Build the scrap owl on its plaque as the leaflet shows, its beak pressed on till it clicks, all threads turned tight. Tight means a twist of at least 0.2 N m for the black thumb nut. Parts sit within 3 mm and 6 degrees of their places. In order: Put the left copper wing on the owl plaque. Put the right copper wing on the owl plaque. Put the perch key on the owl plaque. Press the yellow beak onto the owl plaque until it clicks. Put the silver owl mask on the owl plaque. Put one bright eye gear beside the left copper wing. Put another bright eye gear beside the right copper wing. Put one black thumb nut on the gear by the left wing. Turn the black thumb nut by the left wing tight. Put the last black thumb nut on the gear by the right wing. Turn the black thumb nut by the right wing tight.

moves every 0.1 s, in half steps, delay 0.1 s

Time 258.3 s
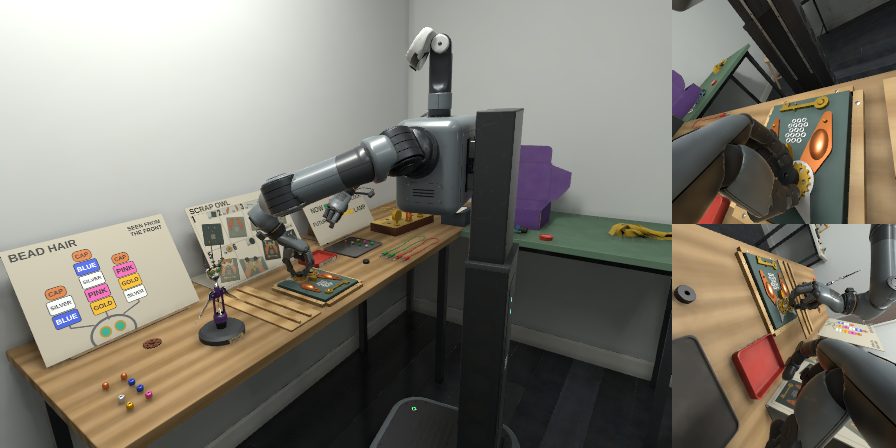C515 R495611647461590519459502409028t517515608i527577609m506544574r487540567e597519671 L467628569501600500400501494021t518470623i526431625m506433624r486458557e470547495

Lt500507500m500494500r500501505
Lt500506501i500498500r500502506
Li500501500m500499501r500501506
Lr500501505
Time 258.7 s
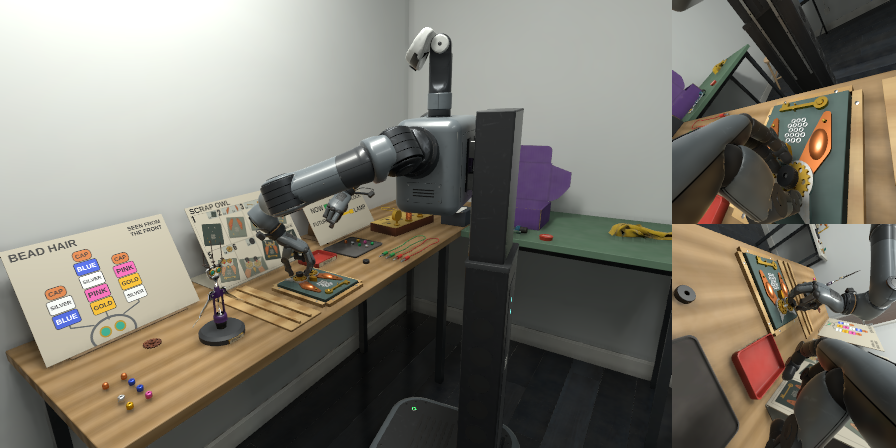C515 R495611647461590519459502409028t517515608i527577609m506544574r487540567e597519671 L467628568501600500400501494032t517476623i526427625m506428624r487459561e470547495

Lt500501500
Lr500500502
Lr500500501
hold
L500492500
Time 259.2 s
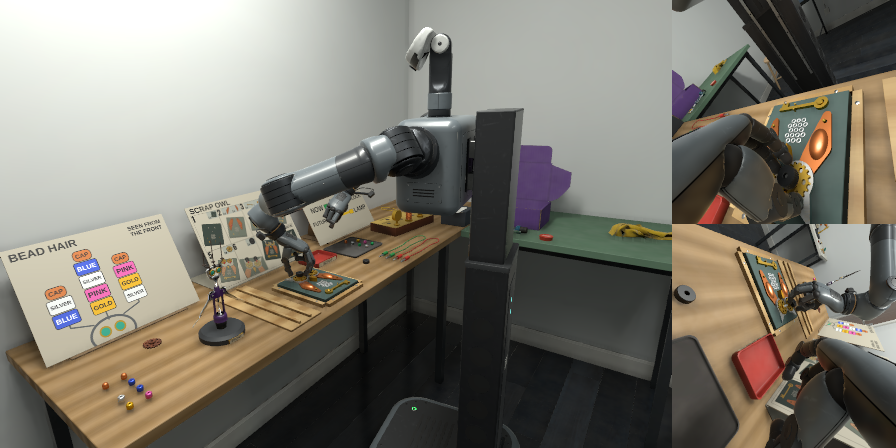C515 R495611647461590519459502409028t517515608i527577609m506544574r487540567e597519671 L467628568501600500400501494033t517478623i526428625m506428625r487460566e470547495

L502470499
L505452503500492500500
L516444512500468500500
L530446522500444500500t500502500i500498500m500498500
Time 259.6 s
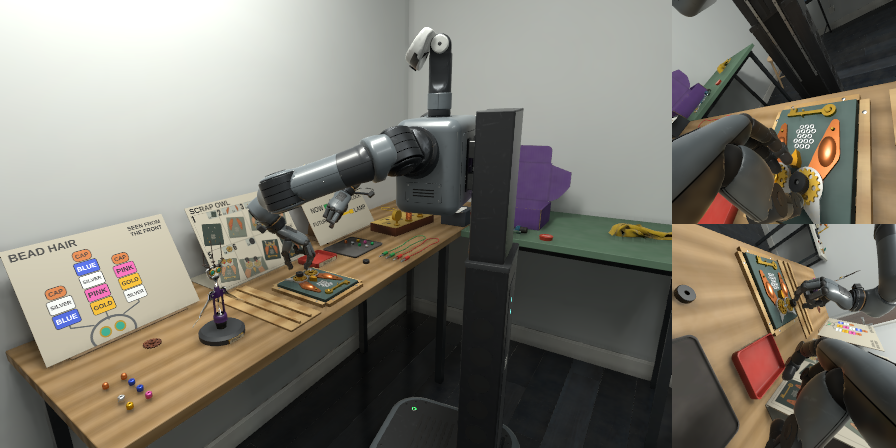C515 R495611647461590519459502409028t517515608i527577609m506544574r487540567e597519671 L468621569501600500401501488033t517478623i526428625m506428625r487460566e469545493

L546460534500432500500
L558474545499426498500
L561486550500424500500e506488471
L561496550502424499500e504490480
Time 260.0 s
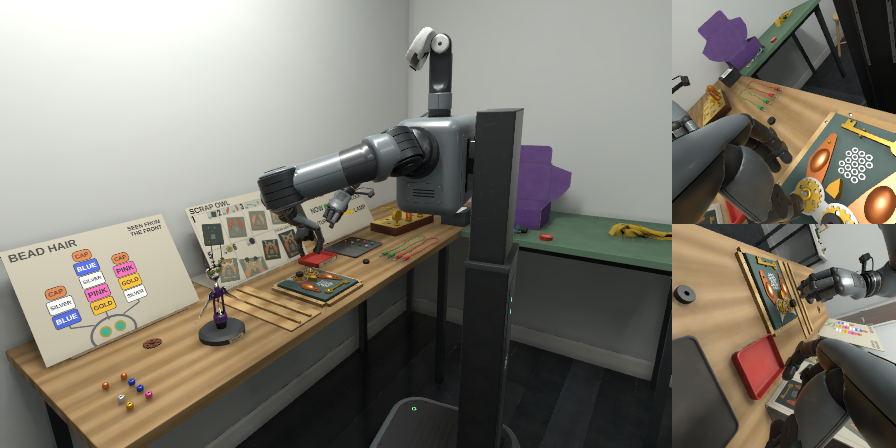C515 R495611646461590519459502409028t517515608i527577609m506544574r487540567e597519671 L478613578500600499420500440037t517480623i526426625m506427625r487460566e470541483

L561500550502426499500e506504484
L561500549502430499500e509530495
L561500549504432499500
L561500549504432501500
